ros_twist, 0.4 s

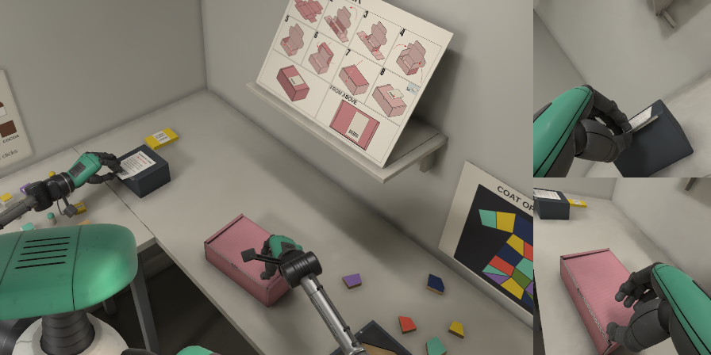R 507 -113 927, 2 37 -93, 93 34 15, 30, tips 15 25 124, 21 69 125, 4 69 125, -13 70 122, -28 72 109. L 665 420 882, 73 -27 -63, -59 23 -77, 0, tips 15 -43 123, 21 -56 125, 4 -57 126, -12 -54 122, -28 -53 109. Base. Camera -251 -463 1972, 67 31 -68, 42 -91 0

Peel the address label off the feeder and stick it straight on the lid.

right_twist: {linear: {x: 0.000, y: 0.000, z: 0.000}, angular: {x: 0.00, y: 0.00, z: 0.00}}
right_gripper: {position: 0.030}
right_thumb: {thumb_x: 0.000, thumb_y: 0.000, thumb_z: 0.000}
right_index: {index_x: 0.000, index_y: 0.000, index_z: 0.000}
right_middle: {middle_x: 0.000, middle_y: 0.000, middle_z: 0.000}
right_ring: {ring_x: 0.000, ring_y: 0.000, ring_z: 0.000}
right_little: {little_x: 0.000, little_y: 0.000, little_z: 0.000}
left_twist: {linear: {x: 0.009, y: -0.004, z: 0.076}, angular: {x: 0.00, y: 0.00, z: 0.00}}
left_gripper: {position: 0.000}
left_thumb: {thumb_x: 0.000, thumb_y: 0.000, thumb_z: 0.000}
left_index: {index_x: 0.000, index_y: 0.000, index_z: 0.000}
left_middle: {middle_x: 0.000, middle_y: 0.000, middle_z: 0.000}
left_ring: {ring_x: 0.000, ring_y: 0.000, ring_z: 0.000}
left_little: {little_x: 0.000, little_y: 0.000, little_z: 0.000}
cmd_vel: {linear: {x: 0.000, y: 0.000}, angular: {z: 0.000}}
